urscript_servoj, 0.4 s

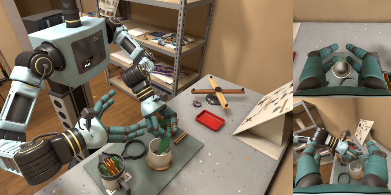R joints 9 51 18 102 -50 78 -132, 466 -279 335, 31 95 -7, 91 -32 -28, 112, tips 19 -66 131, 19 66 131, -19 66 131, -19 -66 131. L joints 62 -13 -64 75 16 -81 141, 560 -180 204, 68 -25 -69, -34 -94 0, 17, tips 19 16 131, 19 -17 131, -19 -18 131, -19 18 131. Torso joints 689. Base. Camera 683 -577 663, -36 71 -60, 90 44 -2
servoj([0.1506, 0.8867, 0.3082, 1.7747, -0.8708, 1.3604, -2.3121]) # right
rq_move(0) # right
set_thumb([0.019, -0.066, 0.131]) # right
set_index([0.019, 0.066, 0.131]) # right
set_middle([-0.019, 0.066, 0.131]) # right
set_ring([-0.019, -0.066, 0.131]) # right
servoj([1.0866, -0.2269, -1.1119, 1.3044, 0.2834, -1.4155, 2.4568]) # left
rq_move(216) # left
set_thumb([0.019, 0.016, 0.131]) # left
set_index([0.019, -0.017, 0.131]) # left
set_middle([-0.019, -0.018, 0.131]) # left
set_ring([-0.019, 0.018, 0.131]) # left
set_torso([0.689])
set_base([0.000, 0.000, 0.0000])

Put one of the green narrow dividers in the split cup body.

servoj([1.0725, -0.2208, -1.1198, 1.3061, 0.2750, -1.4034, 2.4606]) # left
rq_move(215) # left
set_thumb([0.019, 0.017, 0.132]) # left
set_middle([-0.019, -0.006, 0.127]) # left
set_ring([-0.019, 0.006, 0.127]) # left
set_base([0.000, 0.000, 0.0003])
